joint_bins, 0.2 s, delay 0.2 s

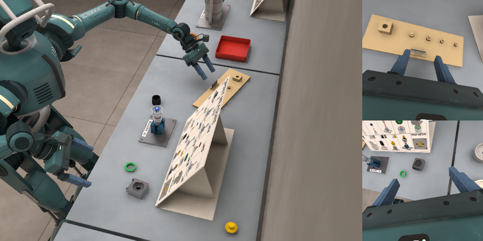R joints 77 97 -57 139 -88 60 29, 383 -286 217, 62 30 -72, 34 -93 -10, 110. L joints 89 70 -98 84 -83 38 -10, 602 409 81, 64 -24 -73, -36 -93 -1, 54. Torso joints 360. Base. Camera 818 -903 1092, -18 69 -70, 97 25 1

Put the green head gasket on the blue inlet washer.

116 98 116 129 94 132 143 255 128 128 128 128 128 128 128 125 127 128 128 128
